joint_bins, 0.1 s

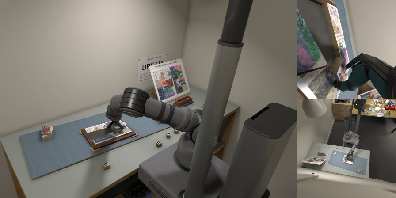R joints -61 63 -53 104 -4 14 34, 534 21 43, -6 -53 -84, 99 -11 0, 28, tips 12 11 104, 12 66 105, 5 37 53. Torso joints 591. Base. Camera -281 602 738, 64 -62 -46, -67 -74 7

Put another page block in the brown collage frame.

128 128 128 128 128 128 128 110 128 128 128 128 128 128 128 128 129 128 128 128 128
